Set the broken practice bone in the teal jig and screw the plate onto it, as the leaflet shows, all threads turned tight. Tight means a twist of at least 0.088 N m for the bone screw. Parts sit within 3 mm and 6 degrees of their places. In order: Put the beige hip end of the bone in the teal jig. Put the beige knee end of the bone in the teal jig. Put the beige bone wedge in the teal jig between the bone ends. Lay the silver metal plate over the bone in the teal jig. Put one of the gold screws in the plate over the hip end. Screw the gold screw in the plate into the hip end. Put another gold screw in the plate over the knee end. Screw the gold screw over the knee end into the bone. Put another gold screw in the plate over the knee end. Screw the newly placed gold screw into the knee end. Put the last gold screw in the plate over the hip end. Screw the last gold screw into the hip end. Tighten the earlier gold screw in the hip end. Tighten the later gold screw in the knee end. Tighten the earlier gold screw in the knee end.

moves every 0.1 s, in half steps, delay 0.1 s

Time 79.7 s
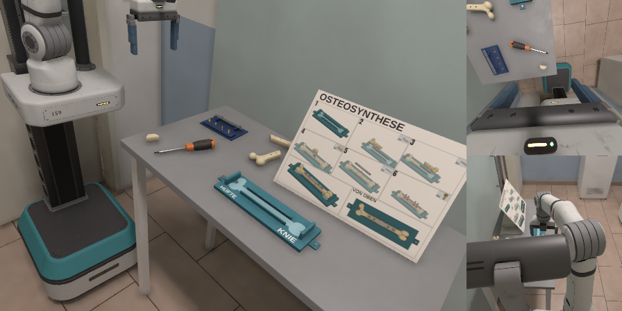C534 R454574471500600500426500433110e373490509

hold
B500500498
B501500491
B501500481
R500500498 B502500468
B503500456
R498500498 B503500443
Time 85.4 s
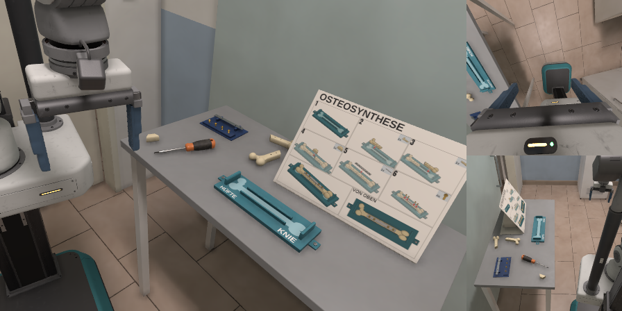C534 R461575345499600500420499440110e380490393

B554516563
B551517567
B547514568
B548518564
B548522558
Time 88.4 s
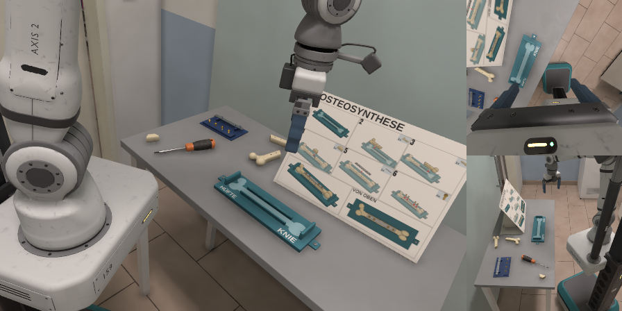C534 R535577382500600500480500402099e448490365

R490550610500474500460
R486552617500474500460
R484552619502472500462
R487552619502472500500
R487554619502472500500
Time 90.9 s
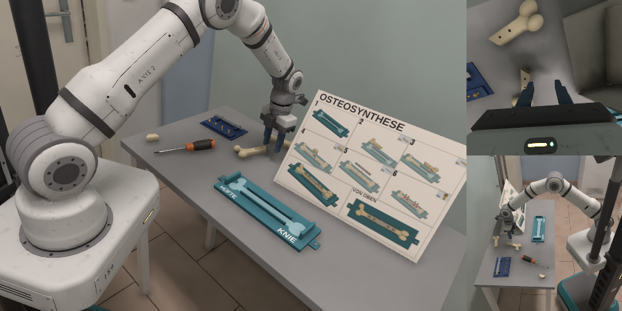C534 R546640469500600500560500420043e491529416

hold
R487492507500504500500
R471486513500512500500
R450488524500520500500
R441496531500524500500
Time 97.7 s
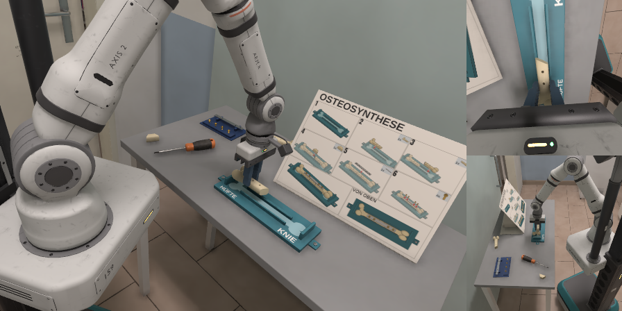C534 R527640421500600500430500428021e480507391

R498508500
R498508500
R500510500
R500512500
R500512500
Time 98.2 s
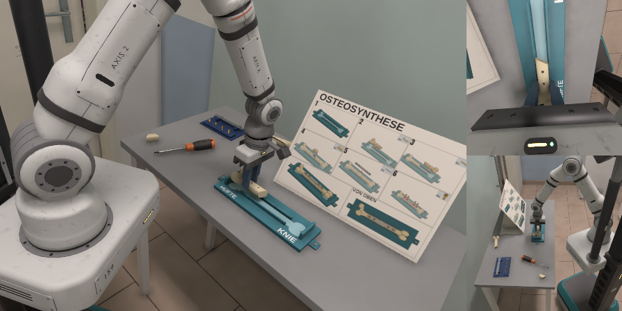C534 R526643421500600500430500428021e481508392

R500510500
R498510500
R498510500
R500510500
R500508500
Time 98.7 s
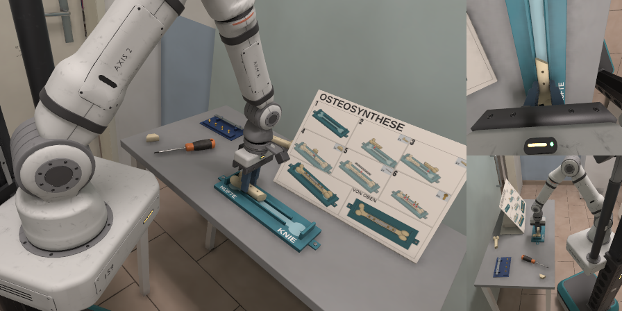C534 R526645421500600500430500428021e483509393

R500508500
hold
R500502500
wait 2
R500500500500500500511
hold
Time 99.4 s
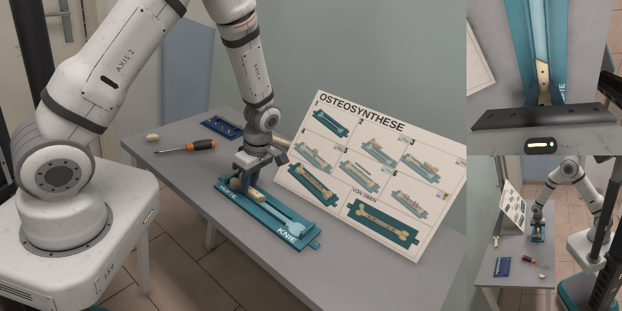C534 R526647421500600500430500428021e484510394

hold
hold
hold
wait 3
R500480500
R499462506
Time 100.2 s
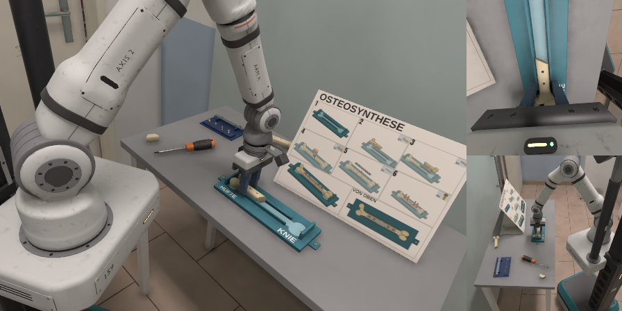C534 R526647421500600500430500428032e484510394

R498454540500498500500
R499458578500494502510
R510472609500490502500
R524490621500490500500
R541500622500490500500
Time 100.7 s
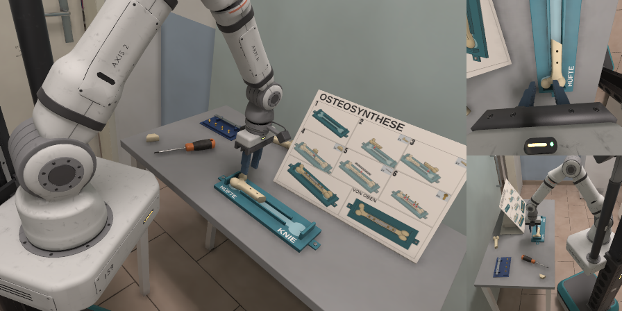C534 R526637435500600500433500426039e479508397

R556502621500488500500
R566500616502488500500
R572500613502488500500
R577500611502490498500
R577502607500490498500
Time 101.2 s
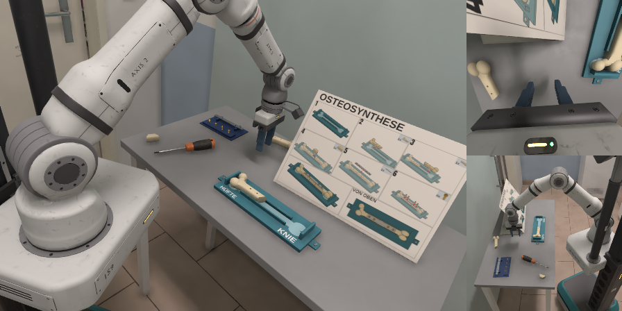C534 R540637467499600500441499419042e487524414

R570502596500490500500
R559504580502492500500
R543504556502494498500
R529504539
R521506530500496498500
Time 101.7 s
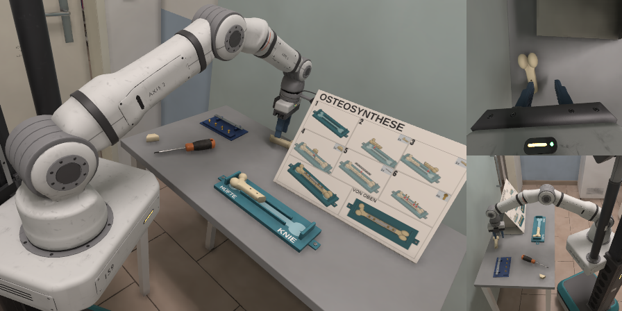C534 R556638490500600500447499415042e496548426

R518510524
R513516515
R507518509502500500500
R502514502
hold
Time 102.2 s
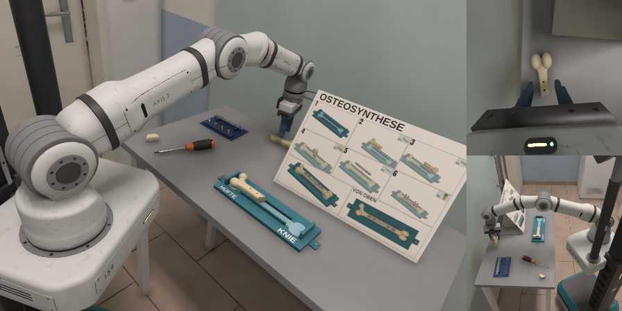C534 R560641495500600500449500414042e499559430

hold
hold
hold
R502518500
R502536500
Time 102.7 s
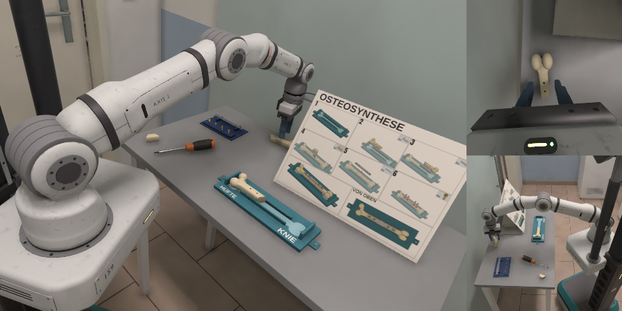C534 R560642495500600500449500414042e499559430

R502542500
R500532500
R500516500
hold
hold
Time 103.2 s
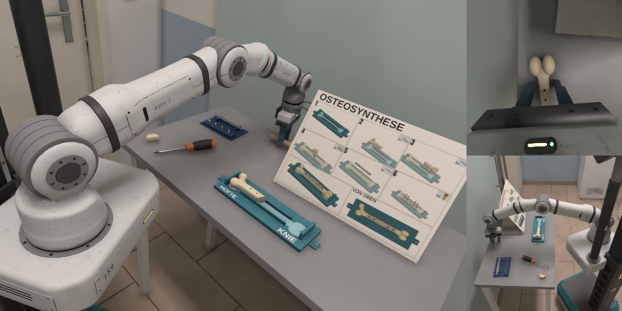C534 R561649495500600500449500414042e500563431

R498498498500500500460
R498500498500500500460
R500500500500500500460
hold
hold
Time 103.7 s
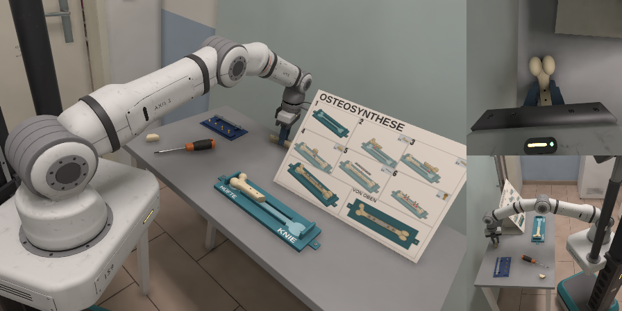C534 R561649495500600500449500414022e500563431

hold
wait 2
R500482500
R496462496
R478438478500502500500
R454428454500504500500
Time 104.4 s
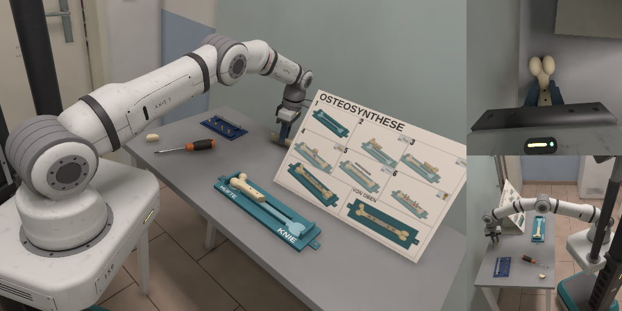C534 R560645495500600500449500414021e498556429

R430444430500504500500
R413472412498506500500
R406492405498506502500
R404496403498508502500
R406498401500508502500
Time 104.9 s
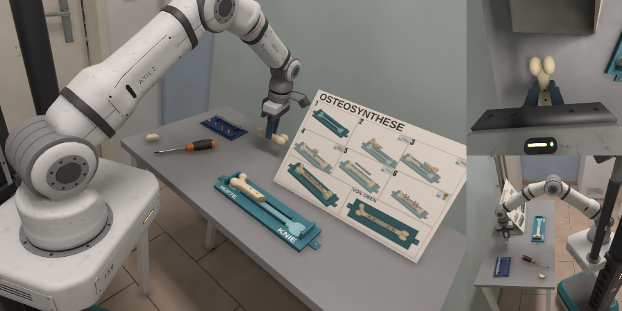C534 R543635477501600500445501416021e488529419

R413500398500508502500
R427500389498508502500
R444500381498508500500
R469500373498508500500
R495500369500508502500
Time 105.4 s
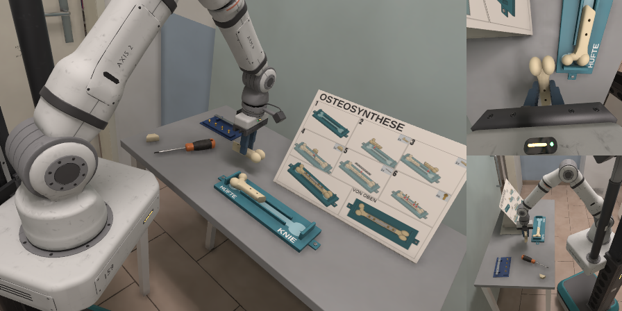C534 R523635448500600500439501421021e476510403

R523500372500508502500
R545500375498508500500
R559500381498508500500
R564500387498506500500
R561502399498506500500
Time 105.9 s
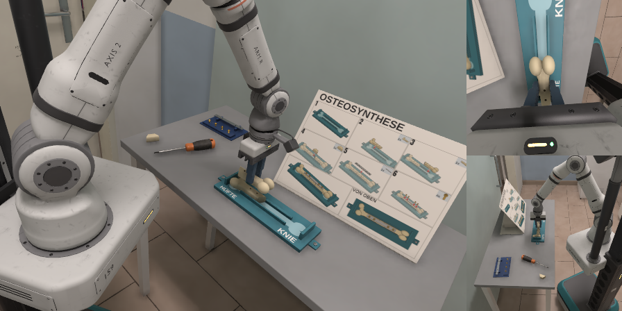C534 R530635416500600501433500425021e479504387

R552504416
R539504441498504500500
R526504460
R519506470
R516508473
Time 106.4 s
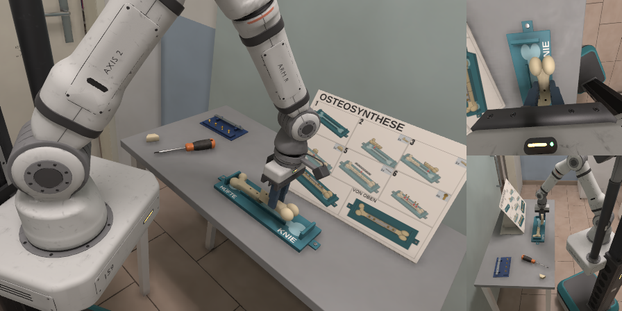C534 R541636396500600500431500428021e485506378

R512516483500502500500
R505520492
R500514498
R500504500
hold
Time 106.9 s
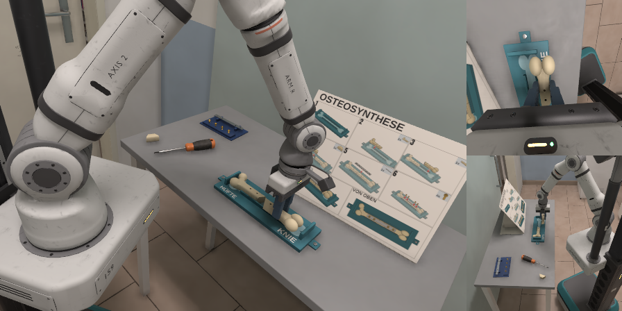C534 R544640393500600500430499429021e489508377

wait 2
R502500502
R506500505
R507500507
R509500509
R509502509
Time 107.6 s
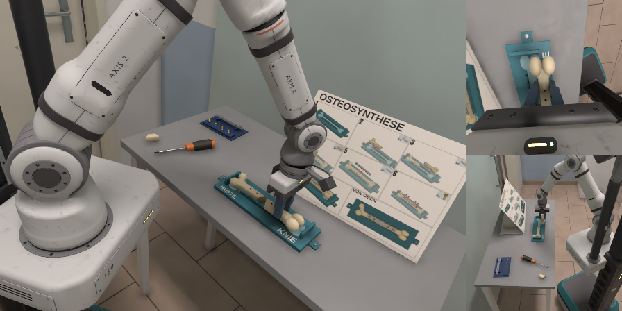C534 R545640394500600500430500429021e490509377

R507502509
R507502507
R507500507
R509500509
R509500509
